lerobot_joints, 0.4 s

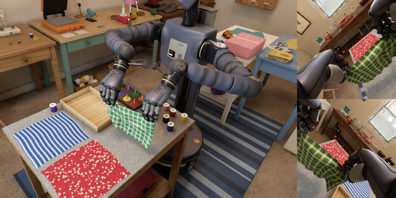R joints 92 7 -81 73 53 -65 49, 667 95 975, 20 6 -98, 90 37 21, 0, tips 16 44 122, 21 58 125, 4 55 124, -13 53 122, -27 54 109. L joints 89 56 -76 105 54 -72 51, 625 263 983, 21 4 -98, -98 0 -21, 0, tips 16 -46 121, 21 -58 125, 4 -56 124, -13 -53 122, -28 -55 109. Torso joints 574. Base. Camera 1101 669 1525, -61 -53 -59, -69 72 7
{"right_j1.pos": 92.2, "right_j2.pos": 6.6, "right_j3.pos": -81.3, "right_j4.pos": 73.1, "right_j5.pos": 53.3, "right_j6.pos": -65.3, "right_j7.pos": 49.2, "right_grip.pos": 0, "right_thumb_x.pos": 16.1, "right_thumb_y.pos": 44.0, "right_thumb_z.pos": 122.0, "right_index_x.pos": 21.0, "right_index_y.pos": 57.8, "right_index_z.pos": 124.7, "right_middle_x.pos": 4.2, "right_middle_y.pos": 54.7, "right_middle_z.pos": 124.1, "right_ring_x.pos": -12.8, "right_ring_y.pos": 52.8, "right_ring_z.pos": 121.6, "right_little_x.pos": -27.1, "right_little_y.pos": 54.4, "right_little_z.pos": 109.4, "left_j1.pos": 89.3, "left_j2.pos": 55.8, "left_j3.pos": -76.3, "left_j4.pos": 105.3, "left_j5.pos": 54.1, "left_j6.pos": -72.3, "left_j7.pos": 51.4, "left_grip.pos": 0, "left_thumb_x.pos": 15.9, "left_thumb_y.pos": -46.1, "left_thumb_z.pos": 121.3, "left_index_x.pos": 21.1, "left_index_y.pos": -57.8, "left_index_z.pos": 124.6, "left_middle_x.pos": 4.1, "left_middle_y.pos": -55.6, "left_middle_z.pos": 123.8, "left_ring_x.pos": -12.7, "left_ring_y.pos": -53.4, "left_ring_z.pos": 121.6, "left_little_x.pos": -28.1, "left_little_y.pos": -55.5, "left_little_z.pos": 109.4, "t1.pos": 573.7, "forward.pos": 0.0, "left.pos": 0.0, "turn_left.pos": 0.0}

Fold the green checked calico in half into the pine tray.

{"right_j1.pos": 93.8, "right_j2.pos": 7.1, "right_j3.pos": -80.0, "right_j4.pos": 73.2, "right_j5.pos": 53.6, "right_j6.pos": -66.1, "right_j7.pos": 48.5, "right_grip.pos": 0, "right_thumb_x.pos": 17.5, "right_thumb_y.pos": 58.3, "right_thumb_z.pos": 115.8, "right_index_x.pos": 19.8, "right_index_y.pos": 46.5, "right_index_z.pos": 120.6, "right_middle_x.pos": 4.5, "right_middle_y.pos": 51.2, "right_middle_z.pos": 122.4, "right_ring_x.pos": -12.8, "right_ring_y.pos": 52.8, "right_ring_z.pos": 121.6, "right_little_x.pos": -27.2, "right_little_y.pos": 54.3, "right_little_z.pos": 109.4, "left_j1.pos": 91.5, "left_j2.pos": 54.3, "left_j3.pos": -75.0, "left_j4.pos": 104.2, "left_j5.pos": 55.0, "left_j6.pos": -74.1, "left_j7.pos": 49.8, "left_grip.pos": 0, "left_thumb_x.pos": 17.1, "left_thumb_y.pos": -59.1, "left_thumb_z.pos": 115.3, "left_index_x.pos": 20.3, "left_index_y.pos": -46.8, "left_index_z.pos": 120.5, "left_middle_x.pos": 4.4, "left_middle_y.pos": -52.7, "left_middle_z.pos": 122.5, "left_ring_x.pos": -12.7, "left_ring_y.pos": -53.8, "left_ring_z.pos": 121.6, "left_little_x.pos": -27.9, "left_little_y.pos": -56.3, "left_little_z.pos": 109.4, "t1.pos": 573.7, "forward.pos": 0.0, "left.pos": 0.0, "turn_left.pos": 0.0}
